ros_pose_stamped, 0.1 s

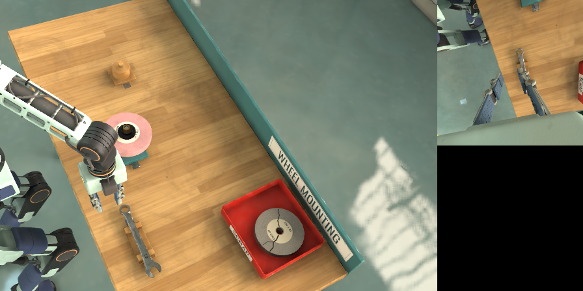R 282 -344 180, 1 -1 -100, 100 -8 1, 40. Camera 108 -882 1324, 38 40 -83, 84 -53 13
pose: {position: {x: 0.2817, y: -0.3438, z: 0.1800}, orientation: {x: 0.734, y: 0.679, z: -0.001, w: 0.006}}
gripper: {position: 0.0396}

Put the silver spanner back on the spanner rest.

pose: {position: {x: 0.2699, y: -0.3285, z: 0.1990}, orientation: {x: 0.734, y: 0.679, z: -0.001, w: 0.003}}
